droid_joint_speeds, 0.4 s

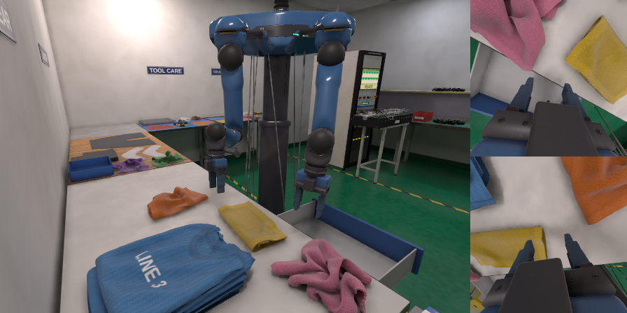R joints 7 -15 125 1 -103 48, 355 -244 880, 11 1 -99, -80 -59 -9, 63. L joints -15 16 92 5 -105 -13, 518 82 891, 3 -9 -100, -48 -87 7, 60. Torso joints 727. Base. Camera 1220 -73 1278, -95 -11 -29, -11 99 -1

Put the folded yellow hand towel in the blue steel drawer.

[-0.25, -0.02, -0.03, 0.06, 0.06, 0.30, 0.37, -0.23, 0.37, -0.63, 0.03, 0.12, -0.35, 0.37, 0.000, 0.000, 0.000, 0.000]
